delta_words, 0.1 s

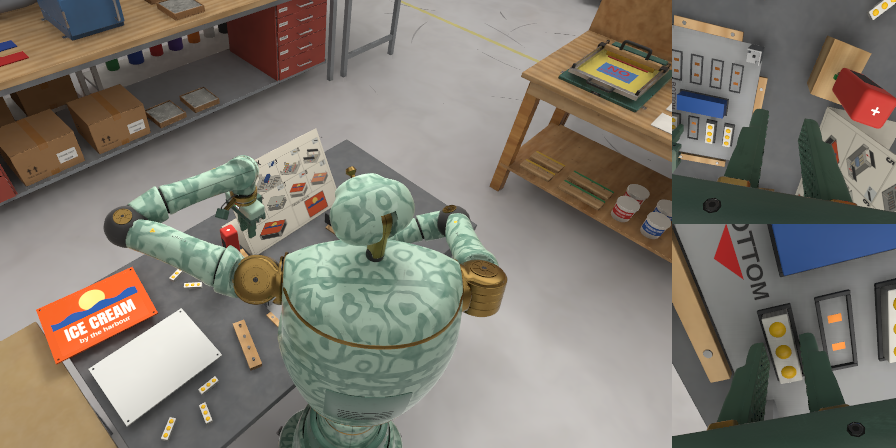R 112 1279 888, -1 100 -1, -70 0 72, 25. L -191 993 891, 0 100 0, -70 0 71, 25. Base. Camera 1305, 4 73 68, 100 -5 0

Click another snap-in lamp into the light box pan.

R right 1 up 34 L left 28 down 20 away 4 ccw 2 open 11
